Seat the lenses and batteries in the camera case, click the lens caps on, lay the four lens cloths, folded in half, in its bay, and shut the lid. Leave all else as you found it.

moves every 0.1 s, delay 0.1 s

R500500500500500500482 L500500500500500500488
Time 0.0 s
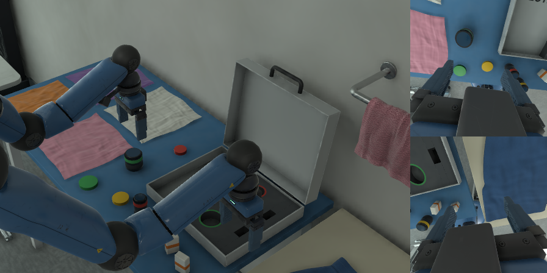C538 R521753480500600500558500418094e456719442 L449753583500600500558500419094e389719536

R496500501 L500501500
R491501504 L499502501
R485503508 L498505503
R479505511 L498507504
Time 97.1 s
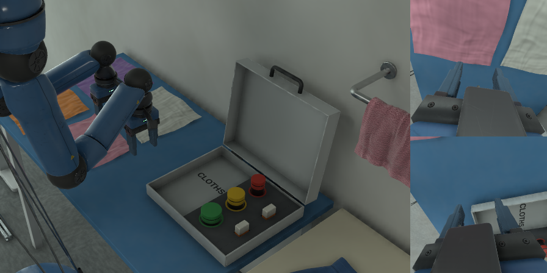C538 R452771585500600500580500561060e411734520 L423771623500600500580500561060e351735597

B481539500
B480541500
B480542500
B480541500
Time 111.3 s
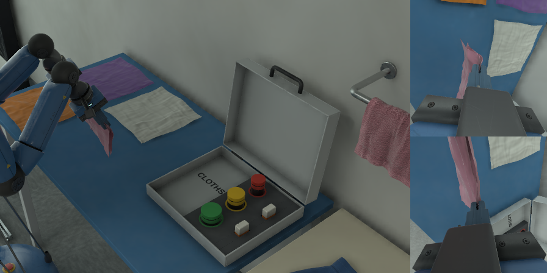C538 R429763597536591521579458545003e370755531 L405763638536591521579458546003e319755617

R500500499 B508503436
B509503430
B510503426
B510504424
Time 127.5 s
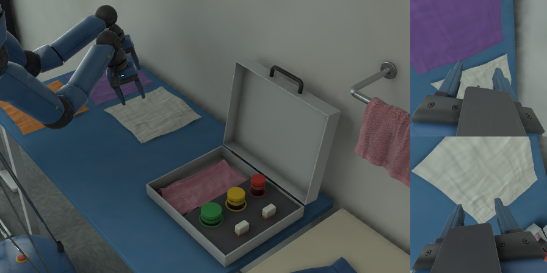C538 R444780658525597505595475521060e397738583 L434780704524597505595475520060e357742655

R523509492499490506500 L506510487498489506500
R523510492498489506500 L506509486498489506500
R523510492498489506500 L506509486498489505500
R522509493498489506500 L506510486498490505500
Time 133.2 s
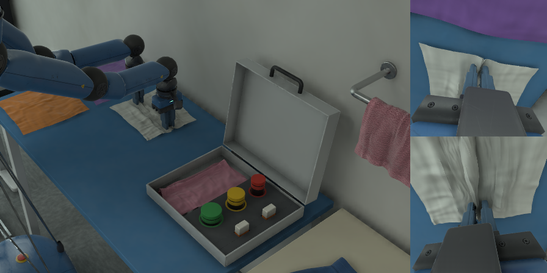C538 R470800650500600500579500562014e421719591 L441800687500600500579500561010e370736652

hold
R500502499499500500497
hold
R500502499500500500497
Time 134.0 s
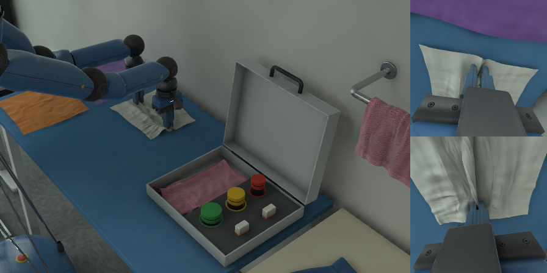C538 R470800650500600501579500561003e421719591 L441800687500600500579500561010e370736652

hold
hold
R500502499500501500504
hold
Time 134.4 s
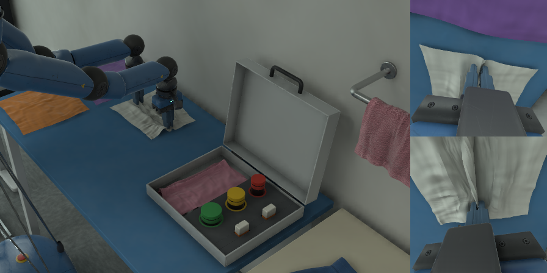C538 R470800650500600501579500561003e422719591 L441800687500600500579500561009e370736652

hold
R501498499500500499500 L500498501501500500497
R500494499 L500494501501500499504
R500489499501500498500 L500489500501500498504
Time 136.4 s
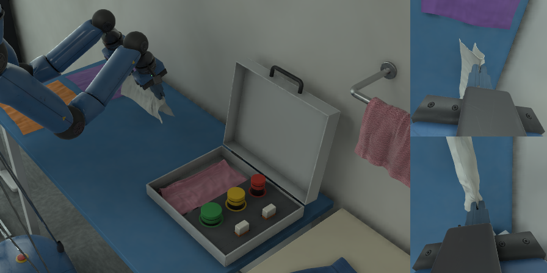C538 R464765645528593522574464557003e404742574 L435765683528594522574465557003e354747642

R494489496503500496500 L494488496504500496500
R496492497502500497500 L496491497503500497500
R498494497502500498500 L498494498
L499497499501500499500
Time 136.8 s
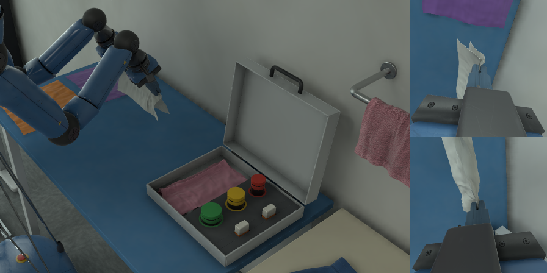C538 R462761644533591526572458556003e401744571 L433761681533591526572459555003e351749640

R500499500
hold
hold
L499500500
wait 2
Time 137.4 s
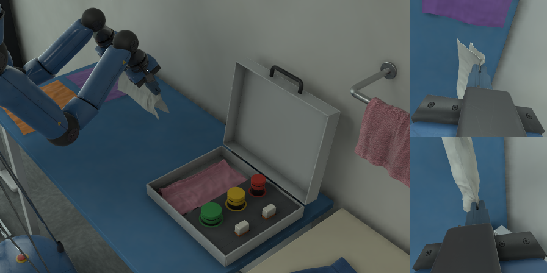C538 R462760644533591526572458556003e401744571 L433760681533591526572458555003e351749640

B500500495
B500499486
R500500499 B501499474
B501499463
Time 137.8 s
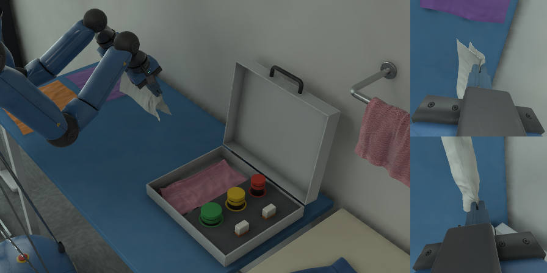C538 R465760638534591525574458553003e401744568 L438760677534591524574458552003e354749639

B501498453
B501497445
B501497437
B501497431
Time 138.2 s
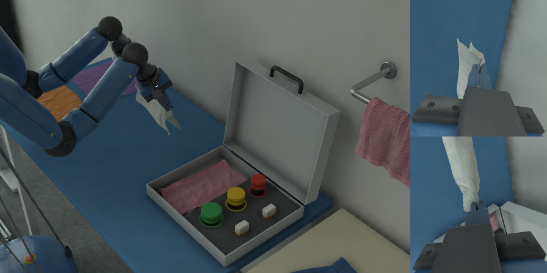C538 R476761614537591519582458539003e401744555 L455761656538591518582458539003e366749633

B501497427
B501497425
B501497424
B501497426
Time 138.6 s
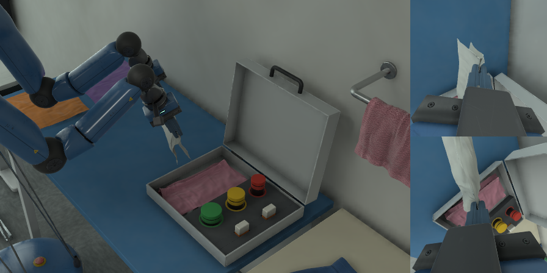C538 R483761578541591510589458519003e397744538 L473761624541591509589458519003e381749622

B501497429
B501497434
B501497440
B501498448
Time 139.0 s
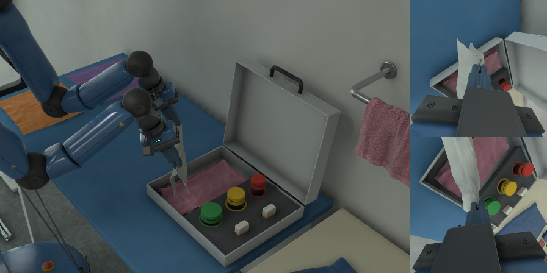C538 R482761545542591501591458501003e389744524 L482760592542591501591458500003e391749610

B501499457
B501499468
B501499480
B500499491
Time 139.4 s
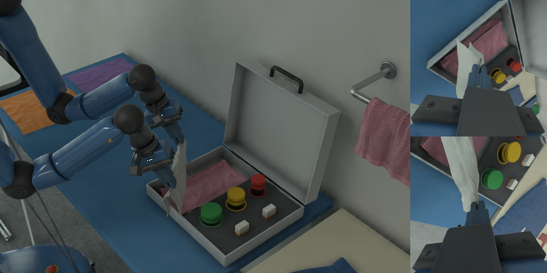C538 R479761529542591497590458491003e385744518 L484760576542591496590458491003e396749603

hold
hold
hold
hold
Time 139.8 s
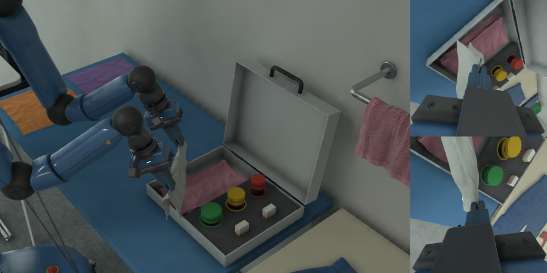C538 R479760528542591497590458491003e385744518 L484760576542591496590458490003e396749602

hold
hold
R500500501500502500500 L503499501500502500500
R501499502500504500500 L507499502500504500500
R502499504500505500500 L511500502500505500500
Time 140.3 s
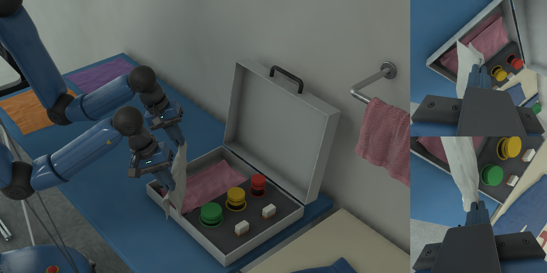C538 R479761529542591496590458489003e385743518 L485760576542591495590458489003e397748603

R502500505500507500500 L514500503500507500500
R503500505500509500500 L518499503500509500500
R504499506500511500500 L520499503500511500500
R504499507500511500500 L521499503500511499500
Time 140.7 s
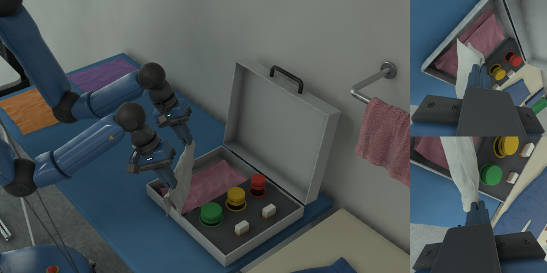C538 R481761531541591491588458478003e387742521 L492760577541591490588458478003e403746603

R503499508500511500500 L522500503500511499500
R503499508500512500500 L522499502500511500500
R504500508500511500500 L521499502500511500500
R505499509500511500500 L520499501500511500500
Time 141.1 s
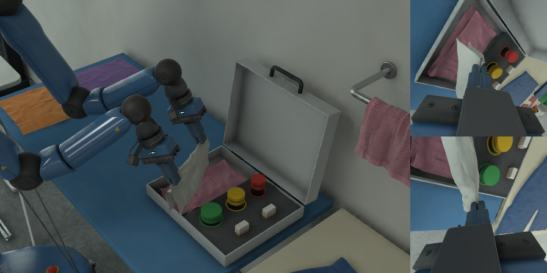C538 R482760534539591484583458463003e390739524 L502760578538591483583458463003e410742604

R504499510500511500500 L520499501500511500500
R504499510500511500500 L520499501500511499500
R504500510500511500500 L520499501500512499500
R505499510500511500500 L520499500500512500500
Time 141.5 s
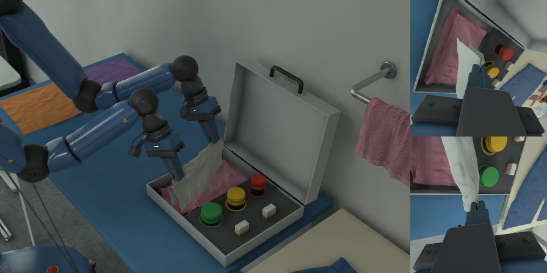C538 R485760539535591477576458450003e394736528 L511760578535591477575458449003e419737605

R505499510500511500500 L520499499500511500500
R505499511500511500500 L520499500500511500500
R506501510500511500500 L519500499500511499500
R508506506500510500500 L519505495500509499500
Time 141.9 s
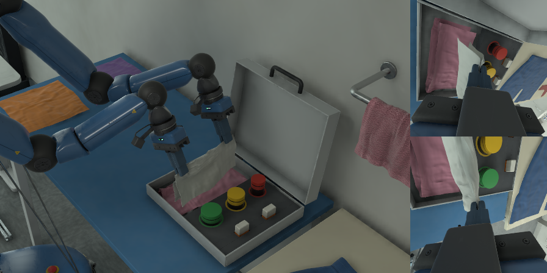C538 R487760543531591472566458437003e399730533 L520760577530591470565458437003e427729606

R509512502500509500500 L519512492500508500500
R509515498500506499500 L515515490501506500500
R507516494500503499500 L511515490501503499500
R505513494500502500500 L508513492500502499500
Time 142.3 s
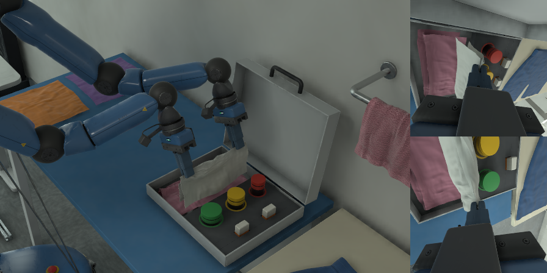C538 R491766544528591468558458431003e402727533 L527766574527591468558458430003e433722604

R504509496 L505509495
L502504498
hold
L500499500
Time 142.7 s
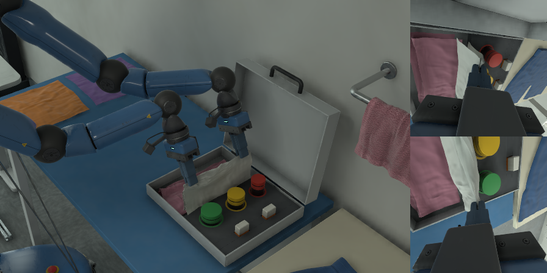C538 R493769542527591468557458430003e403727533 L529769572527591467557458429003e435720604

hold
hold
hold
R500500500
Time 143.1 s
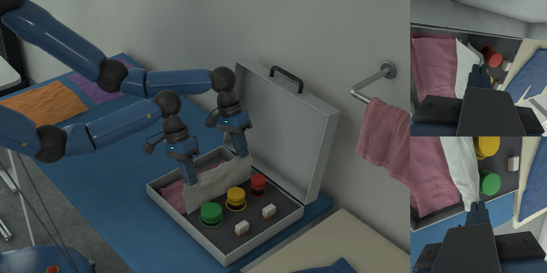C538 R493769542527591468557458430003e403727533 L529769572527591467557458429003e435720604

hold
hold
hold
hold
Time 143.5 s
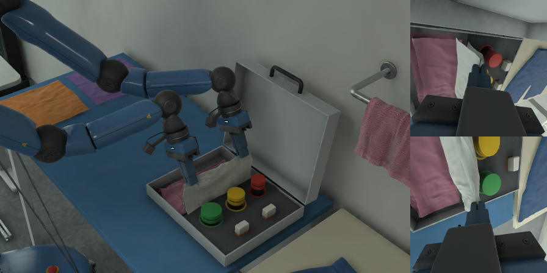C538 R493769542527591468557458430003e403727533 L529769572527591467557458429003e435720604

hold
hold
hold
hold
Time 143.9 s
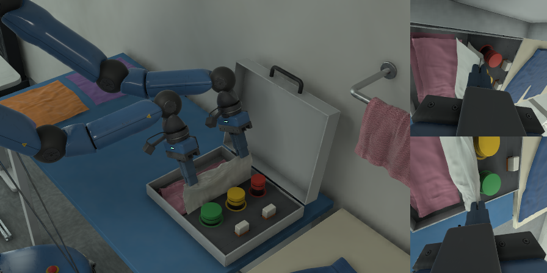C538 R493769542527591468557458430003e403727533 L529769572527591467557458429003e435720604

hold
hold
hold
hold
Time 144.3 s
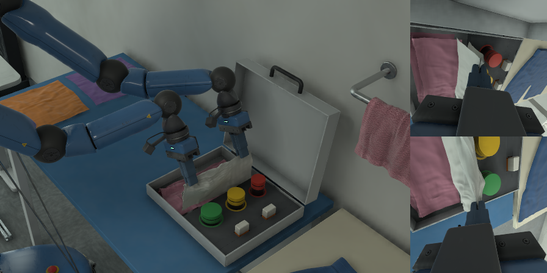C538 R493769542527591468557458430003e403727533 L529769572527591467557458429003e435720604

hold
hold
hold
hold
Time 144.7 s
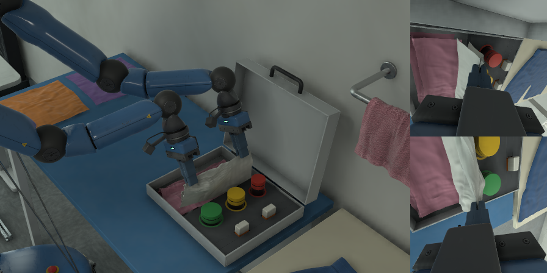C538 R493769542527591468557458430003e403727533 L529769572527591467557458429003e435720604

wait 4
R498501502 L499501502
R496503504 L497503504
R494505506500501500500 L495505506
R493507508 L493507508
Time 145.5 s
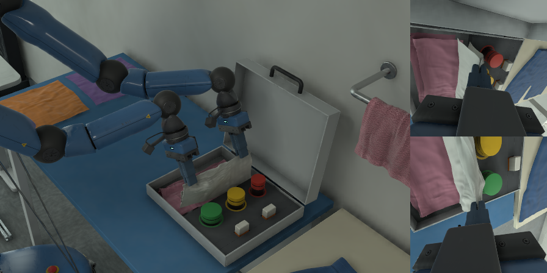C538 R492770543527591468557458430003e402727534 L529770573527591467557458429003e433722604

R491509510 L491509510
R490510511 L490510512500501500500
R490510512 L490511512
R490511512500500499500 L490511512
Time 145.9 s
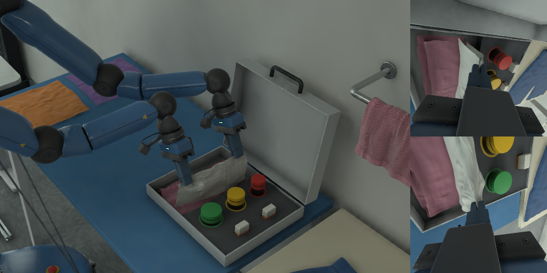C538 R488775548527591467557458429003e399729536 L525774578527590467556457429003e429727607

R490511512 L490511512500500499500
R490511512 L490511512499500499500
R490511511499500500500 L491511512
R490512511 L490512511
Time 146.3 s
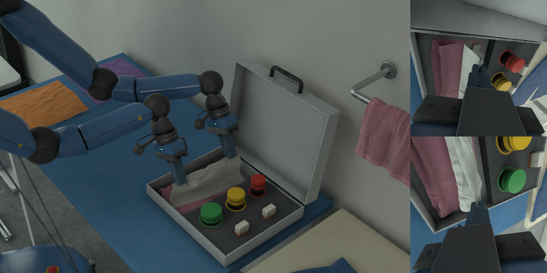C538 R484780553528590467556457430003e396731537 L520780583527590466556456430003e424732610

R490513511 L491513511
R491513510500500499500 L492513511500500499500
R492513509 L492513510499500499500
R492514509499500500500 L492514509
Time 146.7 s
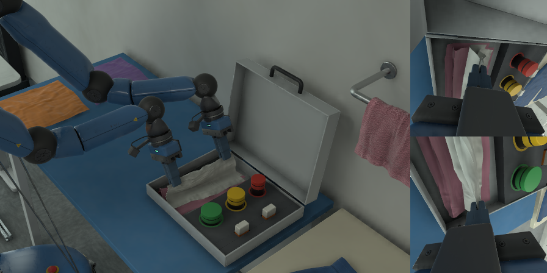C538 R480786558528590466556456430003e393733539 L517786588528590466556456430003e420736612

R493513508 L493513508
R494510507 L495510507
R495508505500500499500 L496508505
R497506503 L497506503
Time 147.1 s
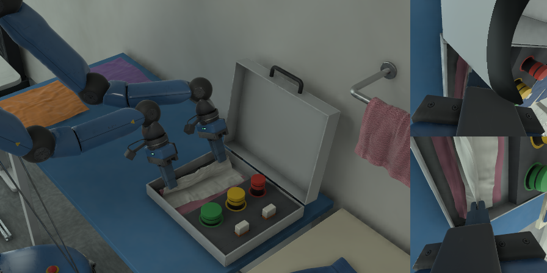C538 R477791562529589466556455430003e392733541 L514791591528589465556455430003e417738614

L498502501500500499500
L499500500
hold
hold
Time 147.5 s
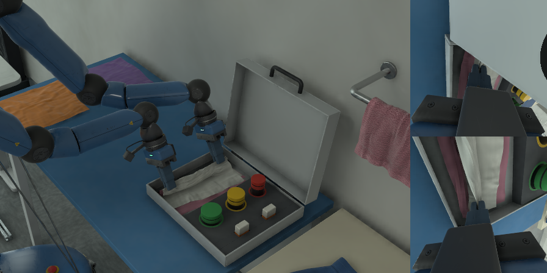C538 R476792562529589466556455430003e391733541 L513792592529589465555455430003e416739614

R501496499 L501496499
R502493497 L502493498
R503489496 L503489496
R503486495 L504486494
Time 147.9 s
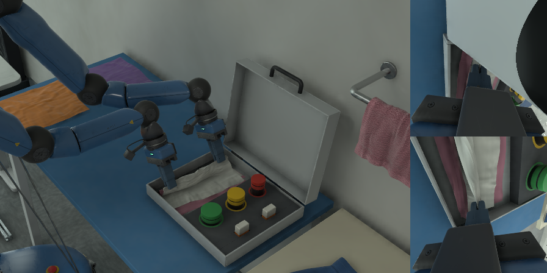C538 R477789561529589466556455430003e392733540 L514789591529589465555455430003e417738614

R504483493500500501500 L506483493501500501500
R506481492 L506481493
R507480492 L507480492
R507481491501501501500 L507480491
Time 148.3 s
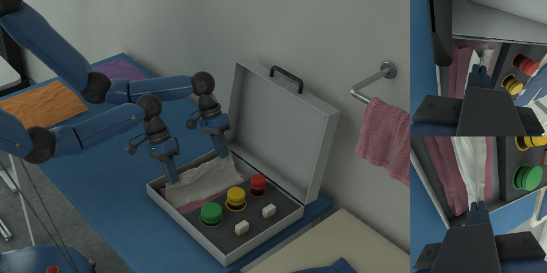C538 R480781558528590466556456430003e393732539 L517781588528590466556456430003e421735612

R508482489 L508481490501500501500
R509483488 L510483488
R511484487 L511485487
R511486487 L511486487
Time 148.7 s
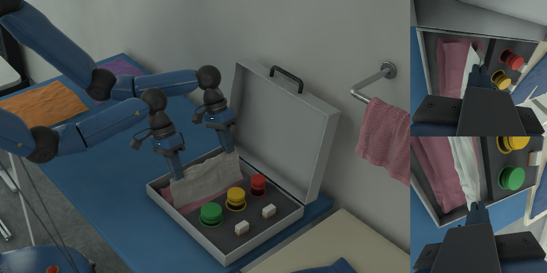C538 R484774553528590467556457430003e397730537 L521774582527590466556457430003e426731609

R511488486501500501500 L512488486501500500500
R512491484 L512491485
R514496483 L513495483
R514501483 L514500483
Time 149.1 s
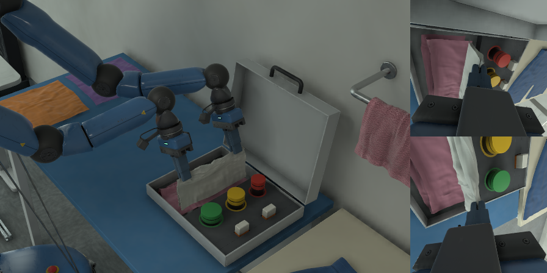C538 R490770546527591468557458429003e401728535 L526770575527591467557458429003e432724605

R511504486 L511504487
R507507491 L508507491
R503508496 L504508496
R501507498 L501506499
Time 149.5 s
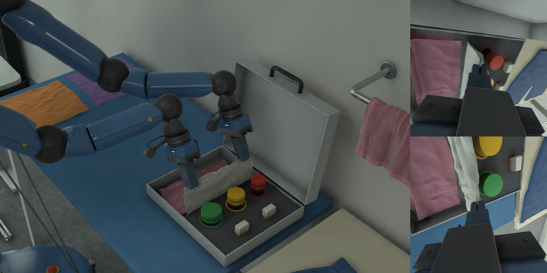C538 R493773541527591468557458429003e403727533 L530773571527591467557458429003e436719603

L499504500
R499501500
hold
hold
hold
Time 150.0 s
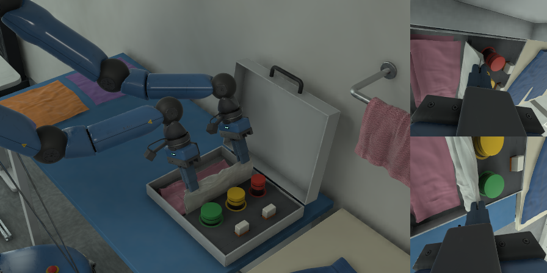C538 R493774541527591468557458429003e403727533 L530774571527591467557458429003e435719603

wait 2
R498500502 L499500502
R496500504499500499500 L497500504499500500500
R494501506 L494501507499500499500
R493501509499500499500 L493501509499500498500
R491502511498500498500 L491502511498500498500
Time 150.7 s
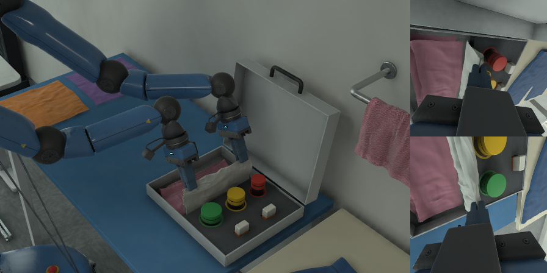C538 R492775543528590467557457430003e401728534 L528774573528590466556456430003e432724605

R490503512497500498500 L490503512498501499500
R489504512498500498500 L490504512498501498500
R490505512498501498500 L490505512498500498500
R490507511497500498500 L490507511497500498500
